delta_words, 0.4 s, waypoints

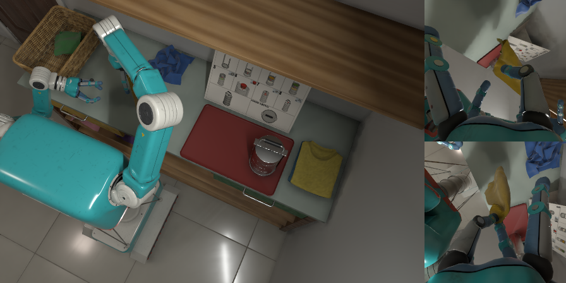R -293 950 605, 1 100 1, 100 -1 1, 0, tips 0 -2 123, 83 0 119, 0 4 127, -76 0 122. L -475 1158 636, 88 47 -4, 5 1 100, 30, tips 0 22 123, 96 0 108, 0 -22 123, -90 0 114. Base. Camera 1330, 0 94 34, 100 0 0

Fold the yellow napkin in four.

R right 0 tipaway 0 open 1t500527477i502500498m500454459r500500500 Lt500500500i500500500m500499500r497500497
